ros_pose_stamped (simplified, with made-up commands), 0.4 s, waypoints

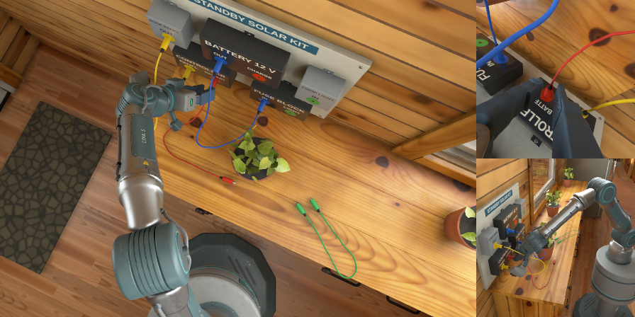R 330 599 131, 63 8 -77, -58 71 -40, 24. Base. Camera 254 255 1154, 7 13 -99, 87 -49 0
pose: {position: {x: 0.3296, y: 0.5991, z: 0.1307}, orientation: {x: -0.370, y: 0.865, z: -0.091, w: 0.327}}
gripper: {position: 0.0235}
base: {forward: 0.0000, left: 0.0000, turn_left: 0.000}

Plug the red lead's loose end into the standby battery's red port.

pose: {position: {x: 0.2529, y: 0.5185, z: 0.1479}, orientation: {x: -0.140, y: 0.936, z: -0.053, w: 0.320}}
base: {forward: 0.0001, left: 0.0001, turn_left: 0.000}
